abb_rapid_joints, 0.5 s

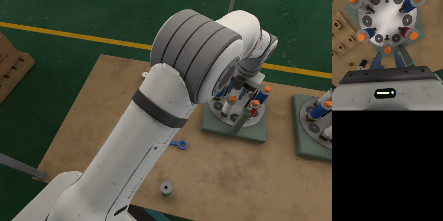R joints 5 49 77 0 54 -3, 706 -57 1002, 0 0 -100, -4 -100 0, 36. Torso joints 611. Base. Camera 210 -116 1605, 40 31 -86, 60 -80 -1
MoveAbsJ [5.1,49.3,76.8,0.1,54.2,-3.1], vmax, fine, tool0;
g_MoveTo 35.8;
Set_torso [610.6];
Set_base [0.0,0.0,0.0];

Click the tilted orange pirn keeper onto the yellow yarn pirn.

MoveAbsJ [5.1,49.4,76.7,0.1,54.2,-3.1], vmax, fine, tool0;
Set_base [54.0,0.0,0.0];
